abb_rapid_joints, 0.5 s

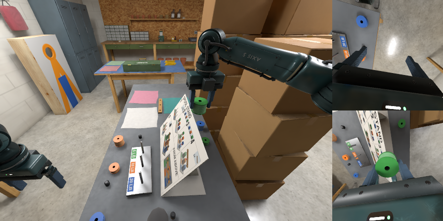R joints 101 32 -85 84 -82 102 52, 508 -151 1154, 0 0 -100, 3 -100 0, 54. L joints -16 99 3 126 89 -74 38, 324 373 994, 0 0 -100, 0 100 0, 110. Torso joints 466. Base. Head -3 35. Camera 117 -5 1410, 81 -4 -58, -5 -100 0
T_ROB_R: MoveAbsJ [101.2,31.8,-84.6,84.1,-81.6,102.0,51.7], vmax, fine, tool0;
T_ROB_R: g_MoveTo 53.8;
T_ROB_L: MoveAbsJ [-16.4,99.3,3.4,126.3,89.5,-74.1,38.1], vmax, fine, tool0;
T_ROB_L: g_MoveTo 110.0;
Set_torso [465.5];
Set_base [0.0,0.0,0.0];
Set_head [-2.9,35.5];

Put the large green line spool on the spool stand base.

T_ROB_R: MoveAbsJ [101.1,26.5,-84.8,78.5,-82.3,101.5,51.3], vmax, fine, tool0;
T_ROB_R: g_MoveTo 49.0;
T_ROB_L: MoveAbsJ [-16.4,99.3,3.4,126.3,89.5,-74.1,38.0], vmax, fine, tool0;
Set_base [0.1,0.1,0.0];
